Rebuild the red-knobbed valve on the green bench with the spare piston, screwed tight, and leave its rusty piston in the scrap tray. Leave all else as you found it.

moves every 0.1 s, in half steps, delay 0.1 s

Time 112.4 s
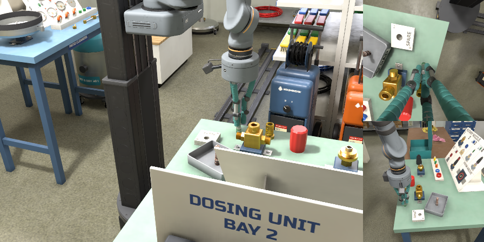C530 R536653514500600500450500587011e526525536

hold
R500486500500498500500
R500470500
R500458500500498500500
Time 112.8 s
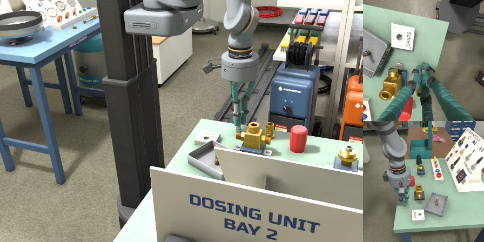C530 R536652514500600500450500586011e526525536

R502454494500496500500
R506444477500496500500
R511434459502494501500
R517434441502494501500
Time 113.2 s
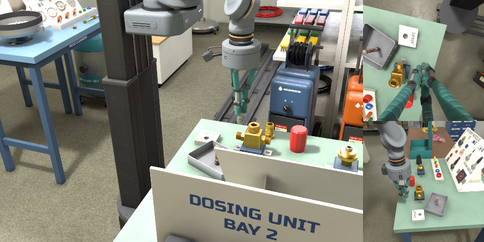C530 R537642512500600499448501585011e523518541

R520442426500494500500
R521458424500494500500
R519472431498494499500
R516490445498496499500
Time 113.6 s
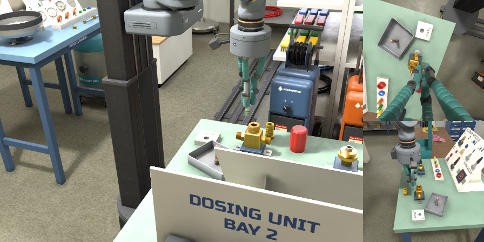C530 R540629499499600501444499583011e522519540

R510504461498496499500
R505514479
R503518492
hold
